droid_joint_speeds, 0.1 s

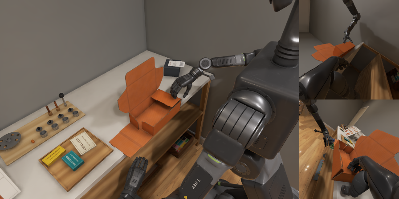R joints 33 55 -53 104 96 -39 -50, 414 -151 904, 14 28 -95, 34 89 31, 54, tips 15 13 124, 21 81 125, 4 81 125, -12 81 122, -27 83 109. L joints 6 26 -4 43 123 -84 -145, 353 258 720, 48 -61 -63, -5 69 -72, 89, tips 15 5 125, 21 -98 126, 4 -99 125, -13 -99 121, -27 -98 106. Torso joints 380. Base. Camera -68 613 1639, 53 -56 -64, -75 -66 -5

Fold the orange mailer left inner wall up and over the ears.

[0.00, 0.00, 0.00, 0.00, 0.00, 0.00, 0.00, 0.47, 0.000, 0.000, 0.000, 0.000, 0.000, 0.000, 0.000, 0.000, 0.000, 0.000, 0.000, 0.000, 0.000, 0.000, 0.000, 0.17, 0.01, -0.01, -0.10, -0.04, -0.02, 0.08, 0.08, 0.000, 0.000, 0.000, 0.000, 0.000, 0.000, 0.000, 0.000, 0.000, 0.000, 0.000, 0.000, 0.000, 0.000, 0.000, 0.000, 0.000, 0.000, 0.00]
